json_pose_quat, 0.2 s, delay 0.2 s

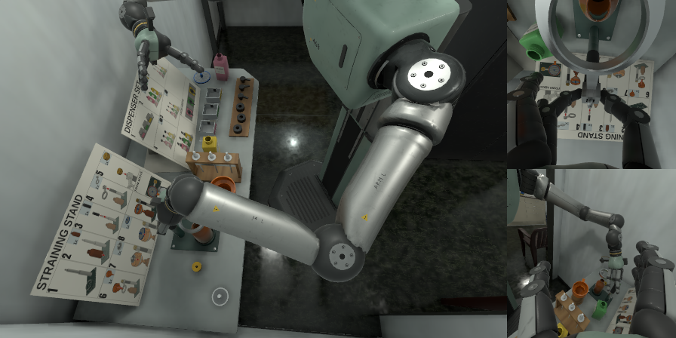R 510 -121 1296, -18 98 -11, 92 21 33, 126, tips 0 -75 145, 23 74 147, 0 74 147, -23 74 147. L 681 128 1053, 47 -25 -84, 46 89 -1, 20, tips 0 19 144, 23 -78 145, 0 -19 146, -23 -78 145. Base. Camera 500 471 1794, -13 -45 -88, -92 38 -6
{"right": {"position": [0.510, -0.121, 1.296], "rotation": [0.432, -0.373, -0.645, -0.508], "gripper": 0.126, "thumb": [0.000, -0.075, 0.145], "index": [0.023, 0.074, 0.147], "middle": [0.000, 0.074, 0.147], "ring": [-0.023, 0.074, 0.147]}, "left": {"position": [0.681, 0.128, 1.053], "rotation": [0.270, 0.224, 0.934, -0.069], "gripper": 0.020, "thumb": [0.000, 0.019, 0.144], "index": [0.023, -0.078, 0.145], "middle": [0.000, -0.019, 0.146], "ring": [-0.023, -0.078, 0.145]}, "base": [0.000, 0.000, 0.000]}

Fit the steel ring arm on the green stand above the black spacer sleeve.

{"right": {"rotation": [0.432, -0.373, -0.646, -0.508]}, "left": {"position": [0.680, 0.129, 1.044], "gripper": 0.005, "thumb": [0.000, -0.002, 0.135], "middle": [0.000, 0.014, 0.130], "ring": [-0.023, -0.078, 0.146]}}
